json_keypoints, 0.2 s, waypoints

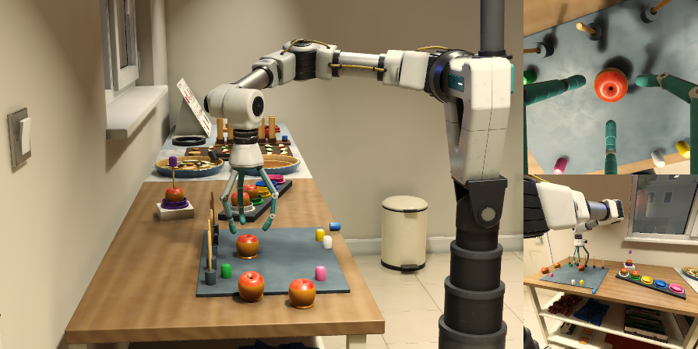R 557 -30 888, 0 0 -100, -73 -68 0, 74, tips 0 -44 200, 38 21 200, -37 22 200. Base. Camera 572 1597 1379, -3 -98 -22, -100 3 -1
{"arm": {"points": [556.3, -30.2, 1008.3, 591.0, 1.8, 888.4, 522.5, -62.5, 888.3], "thumb": [0.0, -43.5, 199.6], "index": [37.6, 21.3, 199.9], "middle": [-37.5, 21.9, 199.6]}, "base": [0.0, 0.0, 0.000]}

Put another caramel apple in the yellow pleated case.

{"arm": {"points": [556.3, -31.0, 997.7, 590.6, 0.6, 877.8, 522.9, -62.9, 877.6], "thumb": [0.0, -42.8, 199.6], "index": [36.2, 20.9, 199.9], "middle": [-37.2, 21.7, 199.6]}, "base": [0.0, 0.1, 0.000]}
